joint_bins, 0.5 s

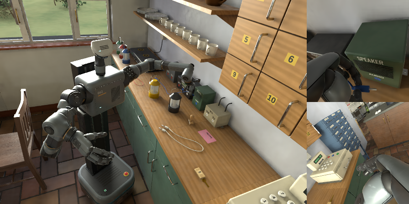R joints 18 44 30 129 72 -88 81, 530 -311 1257, 32 85 -42, 89 -42 -16, 96, tips 17 -13 122, 29 106 123, 6 107 125, -18 107 121. L joints -37 80 45 95 -123 94 -79, 372 640 1032, 24 -7 -97, 35 -92 16, 0, tips 15 -31 108, 24 -52 109, 6 -45 64, -14 -43 56. Torso joints 680. Base. Camera 1033 -637 1892, -53 63 -57, 73 68 7

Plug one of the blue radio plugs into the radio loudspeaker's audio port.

130 130 128 128 129 127 130 255 128 128 128 128 128 128 128 128 128 128 128 128 211 177 19 94 152 149 210 0 129 127 128 128 129 128 128 128 128 128 128 128 124 128 128 128
